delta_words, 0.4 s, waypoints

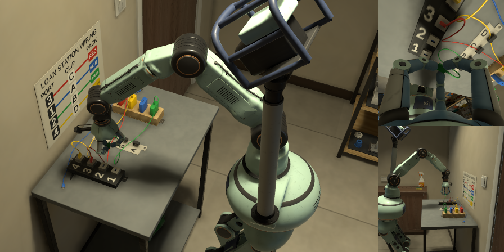R -223 1314 1199, 5 99 10, 34 -11 93, 14, tips 0 -15 131, 13 6 132, -14 7 132. Base. Camera 1435, 4 70 71, 100 -5 0

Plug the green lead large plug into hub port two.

R right 15 down 49 away 13 tipaway 1 cw 2 tipright 1 close 14t500500500i496499497m504499498
